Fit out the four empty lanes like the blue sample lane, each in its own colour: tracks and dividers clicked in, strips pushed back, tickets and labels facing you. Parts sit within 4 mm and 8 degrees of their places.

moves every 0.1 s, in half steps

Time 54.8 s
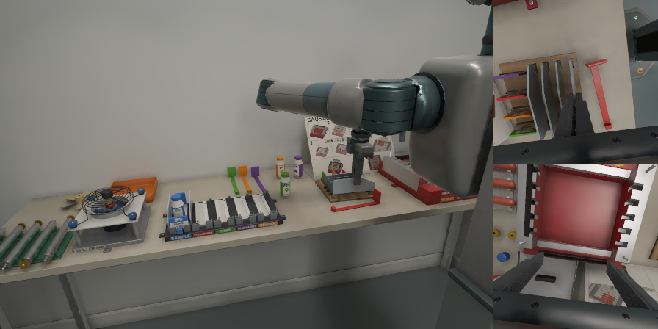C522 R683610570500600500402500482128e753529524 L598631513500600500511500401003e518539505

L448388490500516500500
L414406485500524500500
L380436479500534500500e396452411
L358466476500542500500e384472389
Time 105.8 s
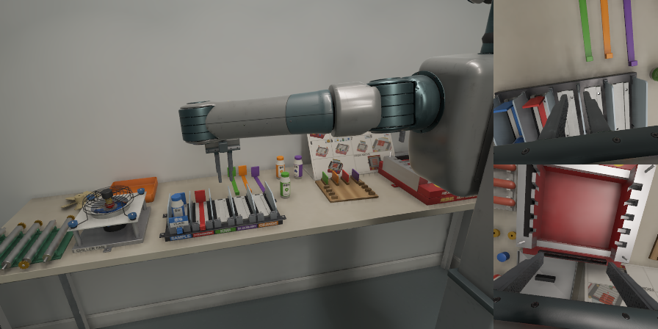C522 R682610570500600500402500482128e753529524 L471623517501600499598500518032e469543433

L538558609e532532619
L529570580e532540592
L516564544e523532561
L509546518
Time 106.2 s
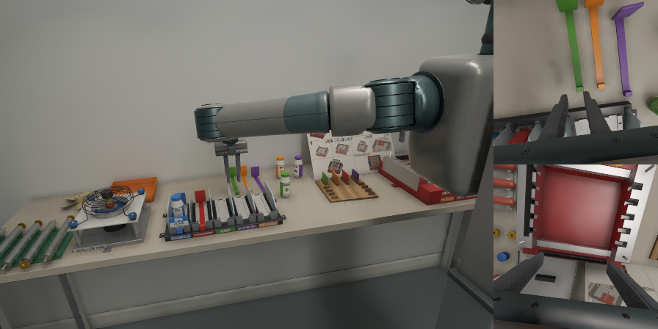C522 R682610570500600500402500482128e753529524 L477634533501600499598500518032e474548450

L501522503
hold
L501500498
hold
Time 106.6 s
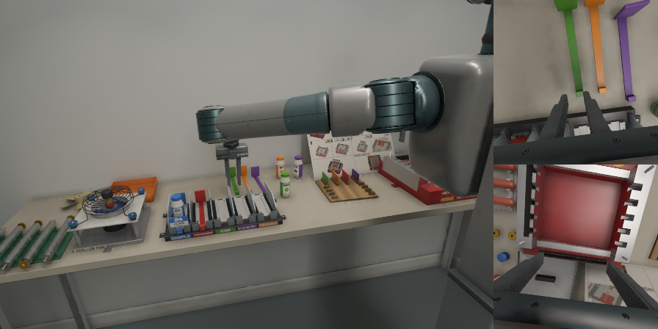C522 R682610570500600500402500482128e753529524 L477637534500600500598500518032e474549451

hold
L508502496
L513506492
L518514491
L516522491
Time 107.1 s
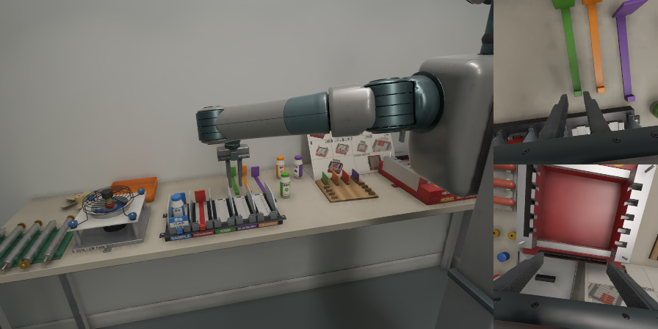C522 R682610570500600500402500482128e753529524 L478638533500600500598500518032e474550450

L511532493
L506538496
L503538499
L501530498
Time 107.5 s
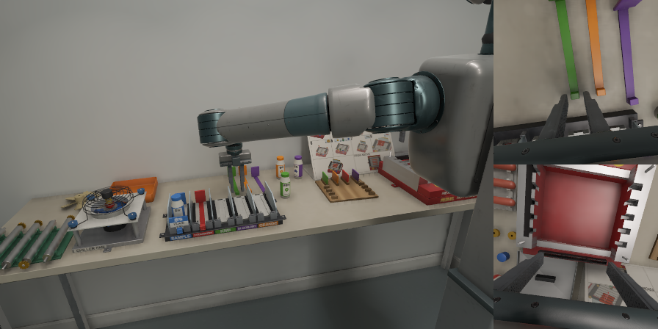C522 R682610570500600500402500482128e753529524 L480644533500600500598500518032e475552451

L501518496
hold
L501500498
hold
